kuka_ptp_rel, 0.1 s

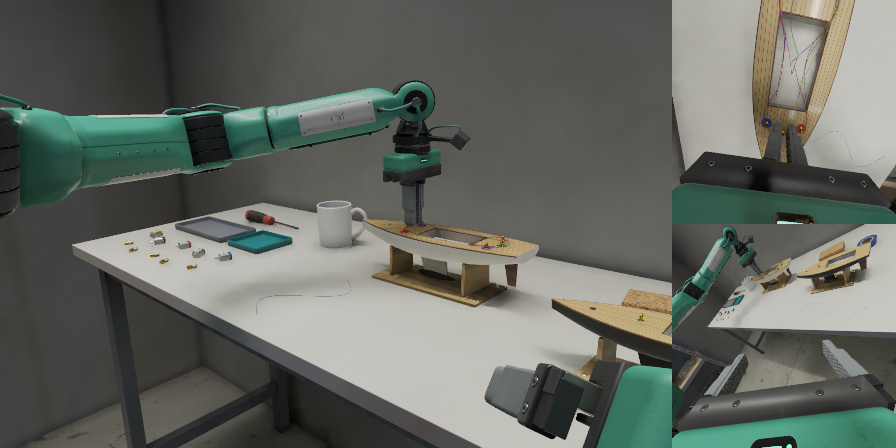R joints 44 21 -21 98 -88 87 -15, 609 -66 975, -2 90 -43, 89 -18 -42, 110. L joints 79 69 -69 69 -98 98 -47, 599 652 917, 0 1 -100, -71 -71 -1, 8. Torso joints 537. Camera 477 -300 1153, -2 97 -25, 100 1 -4

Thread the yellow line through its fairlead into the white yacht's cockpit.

L: PTP_REL {A1 -0.28, A2 0.09, A3 -0.02, A4 0.26, A5 0.07, A6 -0.26, A7 0.17}
L: GRIP(9.0)
